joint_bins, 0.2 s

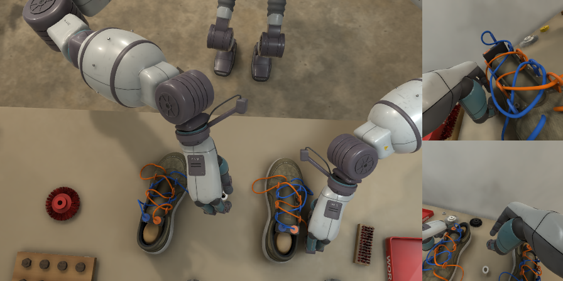R joints 127 34 -69 99 -120 72 -109, 874 9 206, 14 37 -92, 99 0 14, 3, tips 21 41 153, 24 75 155, 9 54 93. L joints 129 54 -94 102 45 -52 61, 911 238 17, 28 -2 -96, -96 8 -28, 3, tips 25 -41 134, 26 -76 136, 8 -54 93. Torso joints 240. Base. Camera 980 5 1023, -27 -6 -96, -16 99 -1

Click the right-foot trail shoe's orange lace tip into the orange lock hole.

128 128 128 128 128 128 128 7 128 128 128 128 128 128 128 128 128 126 128 128 127 127 129 128 7 128 128 128 128 128 128 128 128 128 128 128 128 128
